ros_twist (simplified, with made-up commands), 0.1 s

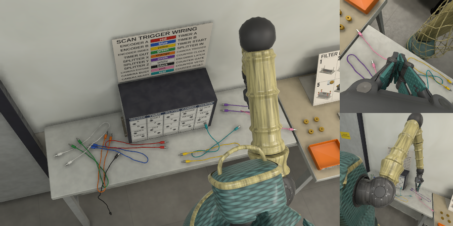R 376 -574 186, -45 7 -89, 17 99 0, 1. Base. Camera 11 339 1729, 36 -34 -87, -65 -76 3

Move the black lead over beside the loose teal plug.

twist: {linear: {x: 0.051, y: 0.157, z: -0.214}, angular: {x: 0.00, y: 0.00, z: 0.00}}
gripper: {position: 0.000}
cmd_vel: {linear: {x: 0.000, y: 0.000}, angular: {z: 0.00}}
